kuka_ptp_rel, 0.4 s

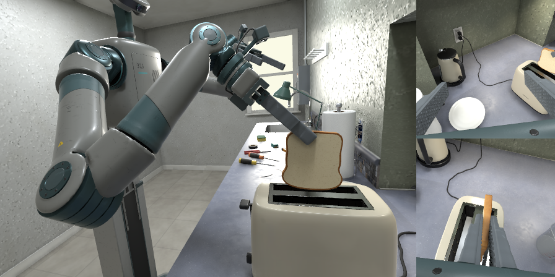R joints 36 42 -18 128 -141 99 34, 645 -321 1237, 70 5 -71, 7 -100 1, 11. L joints 63 49 -33 141 63 -78 -132, 570 145 1418, 70 -55 -45, -56 -82 12, 128. Torso joints 927. Camera 597 -780 1336, -31 93 -20, 95 29 -9

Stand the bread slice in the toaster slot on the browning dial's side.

R: PTP_REL {A1 0.68, A2 1.60, A3 -2.00, A4 -0.18, A5 -0.20, A6 -1.33, A7 2.50}
R: GRIP(10.3)
L: PTP_REL {A1 0.08, A2 -0.01, A3 0.01, A4 0.00, A5 0.06, A6 -0.04, A7 0.02}
